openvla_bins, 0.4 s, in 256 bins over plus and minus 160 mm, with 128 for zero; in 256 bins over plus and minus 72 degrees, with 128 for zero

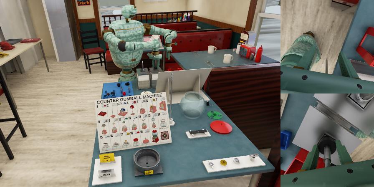R 146 -250 1770, 4 88 47, -78 -26 57, 41. L 293 -379 1994, 5 88 46, 12 46 -88, 56. Base. Camera 778, -4 -89 -46

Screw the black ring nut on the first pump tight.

128 128 128 128 128 128 125 128 128 128 128 128 128 129 128 128 128
